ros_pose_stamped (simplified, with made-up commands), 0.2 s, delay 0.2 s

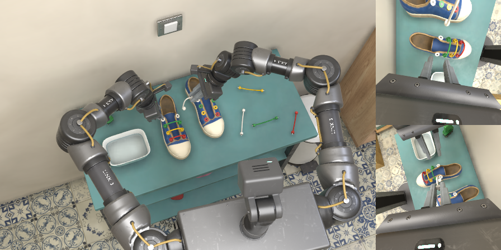R 583 12 1022, -2 53 -85, 100 0 -2, 10. L 580 136 957, 2 -31 -95, -100 -3 -1, 27. Base. Camera -175 261 2674, 37 -11 -92, -23 -97 3
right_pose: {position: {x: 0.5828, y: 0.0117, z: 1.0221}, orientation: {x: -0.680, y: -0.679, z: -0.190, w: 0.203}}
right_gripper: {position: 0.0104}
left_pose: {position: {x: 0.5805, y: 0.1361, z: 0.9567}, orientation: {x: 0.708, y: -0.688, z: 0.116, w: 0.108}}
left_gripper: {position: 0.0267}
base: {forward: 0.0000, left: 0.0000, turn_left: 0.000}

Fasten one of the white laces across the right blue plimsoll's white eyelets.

right_pose: {position: {x: 0.5843, y: 0.0685, z: 1.0228}, orientation: {x: -0.660, y: -0.679, z: -0.225, w: 0.232}}
right_gripper: {position: 0.0002}
left_pose: {position: {x: 0.5804, y: 0.1358, z: 0.9565}, orientation: {x: 0.708, y: -0.688, z: 0.116, w: 0.108}}
